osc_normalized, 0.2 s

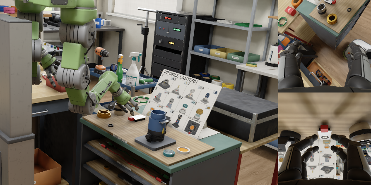R 569 7 80, 67 0 -74, 0 100 0, 34, tips 18 -25 147, 18 25 146, -18 25 146, -18 -25 147. L 339 348 200, 52 -37 -77, -76 -62 -22, 126, tips 18 74 147, 18 -74 147, -18 -74 147, -18 74 147. Base. Camera -718 -1423 744, 65 70 -28, 74 -66 8

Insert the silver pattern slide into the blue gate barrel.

[0.041, -0.004, -0.100, 0.000, 0.000, 0.000, 0.46, 0.000, 0.000, 0.000, 0.000, 0.000, 0.000, 0.000, 0.000, 0.000, 0.000, 0.000, 0.000, 0.000, 0.000, 0.000, 0.000, 0.000, 0.000, -1.00, 0.000, 0.000, 0.000, 0.000, 0.000, 0.000, 0.000, 0.000, 0.000, 0.000, 0.000, 0.000, 0.000, 0.000, 0.000]
